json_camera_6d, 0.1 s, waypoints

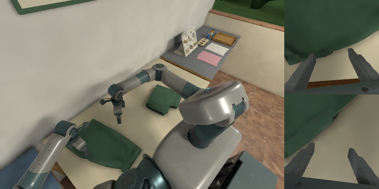R -163 157 899, -7 67 74, -18 -74 65, 81. L -366 332 783, -5 66 75, 81 46 -35, 79. Base. Camera 955, 5 -66 -75
{"right": {"position": [-0.163, 0.157, 0.899], "rotation": [-0.982, 0.087, -0.170, -0.178, -0.741, 0.648], "gripper": 0.081}, "left": {"position": [-0.366, 0.332, 0.783], "rotation": [0.579, -0.594, 0.559, 0.814, 0.460, -0.355], "gripper": 0.079}, "base": [0.000, 0.000, 0.000]}

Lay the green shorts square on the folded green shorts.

{"right": {"position": [-0.199, 0.182, 0.899], "rotation": [-0.865, 0.319, -0.387, -0.495, -0.665, 0.559], "gripper": 0.075}, "left": {"position": [-0.358, 0.338, 0.788], "rotation": [0.571, -0.598, 0.563, 0.819, 0.463, -0.339], "gripper": 0.079}, "base": [0.000, 0.000, 0.000]}
